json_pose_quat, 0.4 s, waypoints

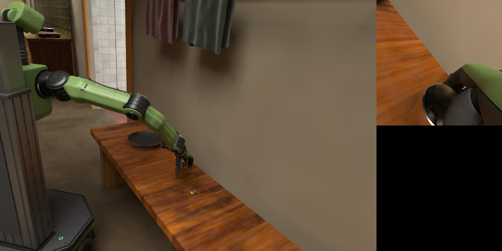R 298 -668 51, 1 2 -100, 95 -30 0, 82, tips 15 -2 124, 21 94 126, 4 96 125, -12 96 122. Camera -913 -887 796, 92 15 -37, 19 -98 7
{"arm": {"position": [0.298, -0.668, 0.051], "rotation": [0.005, -0.805, -0.593, -0.007], "gripper": 0.082, "thumb": [0.015, -0.002, 0.124], "index": [0.021, 0.094, 0.126], "middle": [0.004, 0.096, 0.125], "ring": [-0.012, 0.096, 0.122]}}

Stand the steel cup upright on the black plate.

{"arm": {"rotation": [0.005, -0.805, -0.593, -0.008], "gripper": 0.042, "thumb": [0.015, 0.017, 0.124], "index": [0.021, 0.077, 0.126], "middle": [0.004, 0.077, 0.125], "ring": [-0.012, 0.078, 0.122]}}
